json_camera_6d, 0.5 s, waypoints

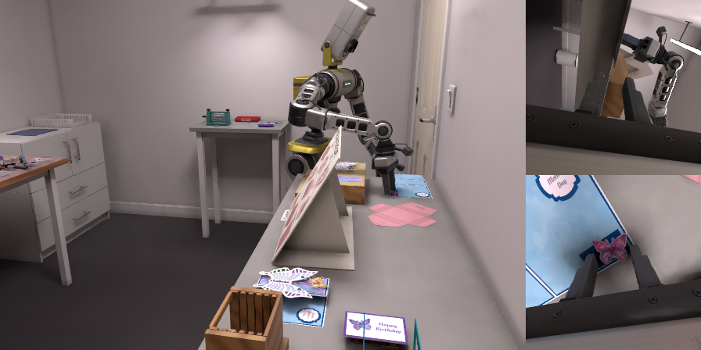R 442 49 1505, 17 97 18, -55 24 -80, 44. L 498 -17 1794, -22 27 -94, -2 -96 -27, 26. Base. Camera 488, -2 -96 -28
{"right": {"position": [0.442, 0.049, 1.505], "rotation": [0.819, -0.039, -0.572, -0.547, 0.241, -0.801], "gripper": 0.044}, "left": {"position": [0.498, -0.017, 1.794], "rotation": [0.975, 0.040, -0.219, -0.022, -0.962, -0.273], "gripper": 0.026}, "base": [0.000, 0.000, 0.000]}

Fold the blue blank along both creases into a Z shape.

{"right": {"position": [0.449, 0.040, 1.497], "rotation": [0.820, -0.039, -0.571, -0.547, 0.241, -0.802], "gripper": 0.004}, "left": {"position": [0.498, -0.017, 1.794], "rotation": [0.975, 0.040, -0.219, -0.022, -0.962, -0.273], "gripper": 0.026}, "base": [0.000, 0.000, 0.000]}
